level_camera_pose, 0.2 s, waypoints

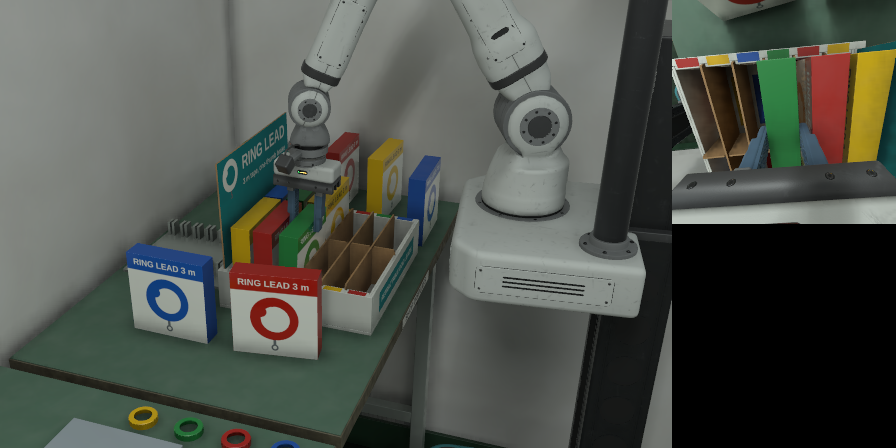R -51 630 1338, -4 100 2, -94 -4 33, 35. Base. Camera 772, 0 43 90, 100 -1 0
R487658585496600502406496533035 B500500500

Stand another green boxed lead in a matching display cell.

R487658585496600502406496533041
